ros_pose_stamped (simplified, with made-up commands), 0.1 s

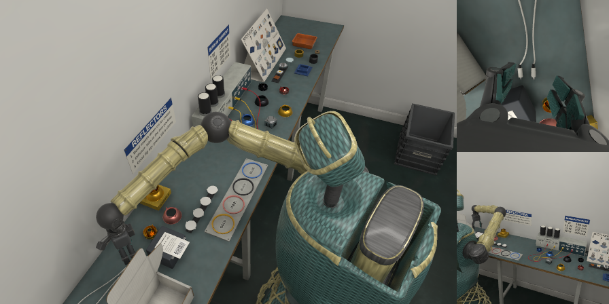R 623 422 102, 0 0 -100, 90 -43 0, 72. Base. Camera -127 686 1322, 44 -53 -72, -79 -61 -5
pose: {position: {x: 0.6225, y: 0.4216, z: 0.1016}, orientation: {x: -0.845, y: -0.534, z: 0.003, w: 0.000}}
gripper: {position: 0.0722}
base: {forward: 0.0000, left: 0.0000, turn_left: 0.000}

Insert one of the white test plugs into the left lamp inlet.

pose: {position: {x: 0.6214, y: 0.4358, z: 0.0854}, orientation: {x: -0.836, y: -0.549, z: -0.003, w: -0.002}}
